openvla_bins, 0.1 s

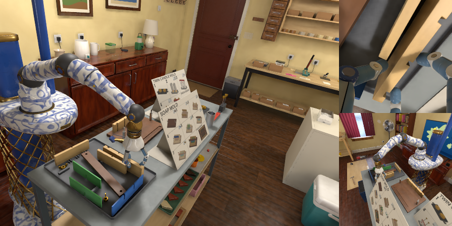R -168 222 923, -13 87 47, 50 -35 79, 54, tips 0 -21 147, 36 21 147, -36 21 147. Base. Camera 1549, 13 -87 -47

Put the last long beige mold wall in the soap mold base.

128 128 128 128 128 128 67 128 138 128 118 122 128 137 122 128 128 128 128
